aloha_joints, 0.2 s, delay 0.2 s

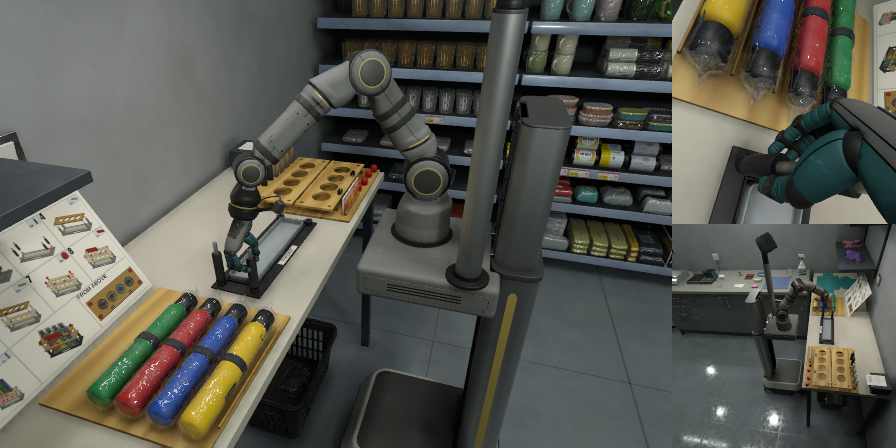R joints -9 26 26 106 -4 36 -28, 405 241 939, -16 -31 -94, 44 83 -34, 18, tips 11 23 104, 19 53 105, 3 53 104. Torso joints 580. Base. Camera -43 964 1524, 28 -82 -51, -95 -31 -2
[-0.155, 0.454, 0.450, 1.853, -0.071, 0.620, -0.494, 0.22, 0.011, 0.023, 0.104, 0.019, 0.053, 0.105, 0.003, 0.053, 0.104, 0.580, 0.000, 0.000, 0.000]

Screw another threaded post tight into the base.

[-0.657, 0.378, -0.023, 1.911, -0.296, 0.635, 0.879, 0.04, 0.016, 0.045, 0.096, 0.017, 0.039, 0.100, 0.004, 0.049, 0.103, 0.580, 0.000, 0.000, 0.000]
